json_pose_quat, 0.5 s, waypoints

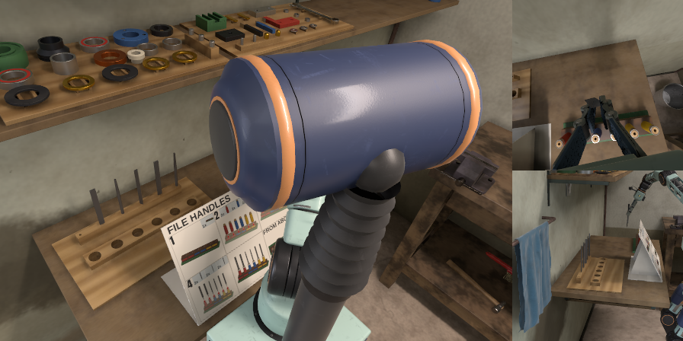R 449 -577 258, 43 4 -90, 10 -99 0, 12. Base. Camera -162 351 942, 52 -55 -65, -66 -74 9
{"arm": {"position": [0.449, -0.577, 0.258], "rotation": [0.010, -0.973, -0.052, -0.223], "gripper": 0.012}, "base": [0.000, 0.000, 0.000]}

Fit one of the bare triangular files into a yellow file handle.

{"arm": {"position": [0.450, -0.577, 0.258], "rotation": [0.011, -0.973, -0.052, -0.223], "gripper": 0.000}, "base": [-0.005, -0.013, -0.010]}
